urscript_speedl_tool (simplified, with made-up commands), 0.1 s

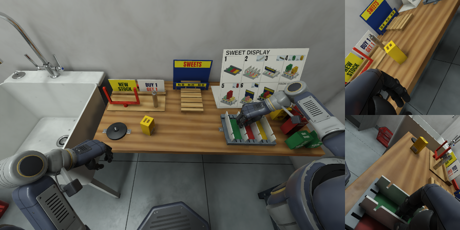R 335 567 390, -9 100 0, -100 -9 2, 1, tips 15 39 125, 24 56 126, 7 55 126, -10 43 56, -22 42 51. L -246 513 189, 0 100 1, -51 0 -86, 14, tips 15 -32 124, 24 -61 126, 7 -60 125, -10 -40 66, -22 -40 59. Base. Camera 615, 0 78 62, 100 0 0

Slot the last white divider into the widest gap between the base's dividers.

right: speedl(in_tool([-0.001, -0.001, -0.007, 0.00, 0.00, 0.00]), a=5)
right: rq_move(237)
right: set_thumb([0.000, -0.016, -0.003])
right: set_index([0.001, 0.016, -0.001])
right: set_middle([0.001, 0.015, -0.003])
right: set_ring([0.000, 0.000, 0.000])
right: set_little([0.000, 0.000, 0.000])
left: speedl(in_tool([-0.001, -0.003, 0.001, 0.00, 0.00, 0.00]), a=5)
left: rq_move(219)
left: set_thumb([0.000, 0.000, 0.000])
left: set_index([0.000, 0.000, 0.000])
left: set_middle([0.000, 0.000, 0.000])
left: set_ring([0.000, 0.000, 0.000])
left: set_little([0.000, 0.000, 0.000])
set_base([0.000, 0.000, 0.00])
